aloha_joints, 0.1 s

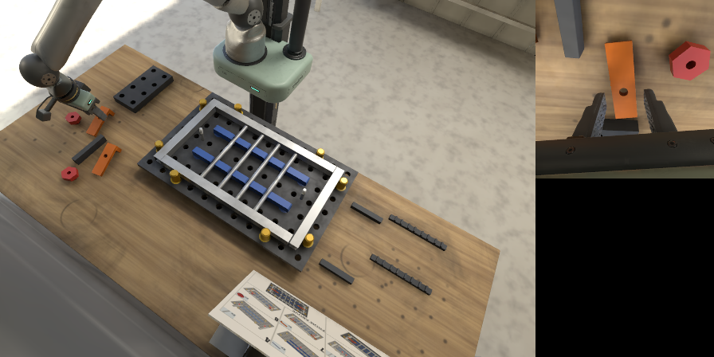R joints 24 47 10 80 -15 69 -20, 564 -196 49, -27 -5 -96, 20 -98 0, 44. Torso joints 521. Base. Camera 829 557 807, -44 -22 -87, -55 83 7
[0.412, 0.813, 0.167, 1.397, -0.262, 1.204, -0.352, 0.40, 0.521, 0.000, 0.000, 0.000]

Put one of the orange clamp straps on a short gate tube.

[0.412, 0.831, 0.162, 1.427, -0.266, 1.155, -0.345, 0.40, 0.521, 0.000, 0.000, 0.000]
